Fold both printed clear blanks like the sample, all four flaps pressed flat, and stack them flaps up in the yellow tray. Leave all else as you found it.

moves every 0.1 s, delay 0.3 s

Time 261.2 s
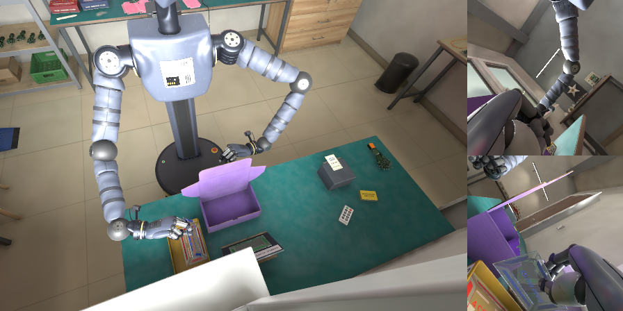C557 R467724306571566476570439537000t517554621i523565625m506566624r490543556l478542551e384697375 L496729389430553453555583511000t521456580i517453624m506457574r490460567l478461559e578666451

R500501500
R502507501500499499500
R505514502500498499500
R505518502
R503518501500499500500
R501514501
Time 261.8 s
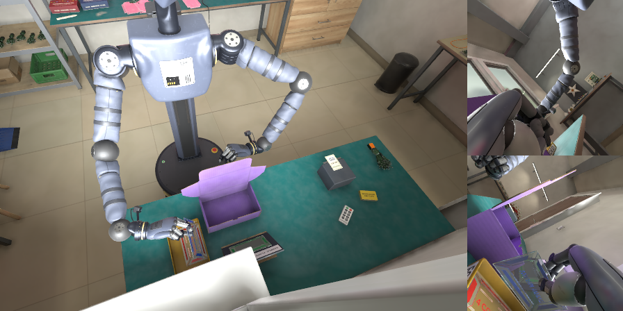C557 R468726306572566477569438538000t517554621i523565625m506566624r490543556l478542551e386697375 L496729389430553453555583511000t521456580i517453624m506457574r490460567l478461559e578666451

R500508500
R500503500
R500501500
hold
hold
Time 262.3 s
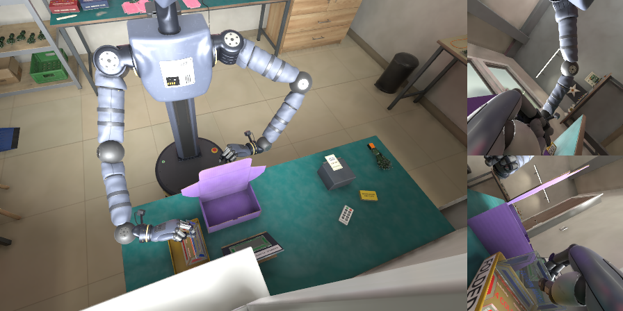C557 R469733307572566478568438539000t517554621i523565625m506566624r490543556l478542551e391697375 L496729389429553453555583511000t521456580i517453624m506457574r490460567l478461559e578666451

R501499501t501504498i500497499m500498499
R501499501499500501500t500501500i500499500m500499500e495499499
R500500501498500503500t500499500i500502500m500502500
R499500501498500505500t500497500i500503500m500503500
R498503501497501506500t500496500i500504500m500504500
R497506501496501507500t499485502i500507500m500508500r500499502l500499501
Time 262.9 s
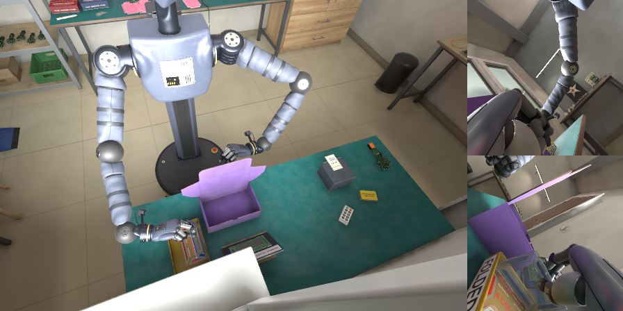C557 R469733307571567477569440539000t517553621i524566625m506566625r490543556l478542551e390697375 L496730389429553453555583511000t521456580i517453624m506457574r490460567l478461559e578666451

R498508501496500509500t499472503i500512500m500513501r500500504l501498505
R498508501496501509500t499474503i500508500m500509501r500499504l500499504
R496509500496501509500t499482501i500502500m500503500r500497504l501498504
R494510500496501509500i500497500m500497500r500498504l500499504
R493510499495501509500t500496500m500495500r500499505l501499504
